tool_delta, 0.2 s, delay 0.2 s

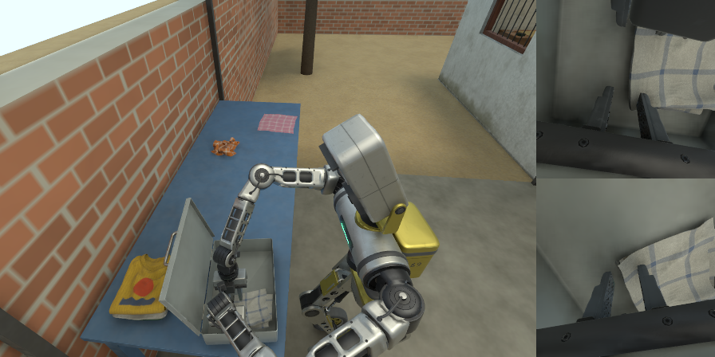R -136 979 486, 8 98 -17, 100 -7 5, 32. L -132 979 395, 6 98 18, 100 -7 3, 32. Base. Camera 1013, -1 65 76, 100 1 0

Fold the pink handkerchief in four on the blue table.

R495506464507500500500 L506506466507499500500 B500500500
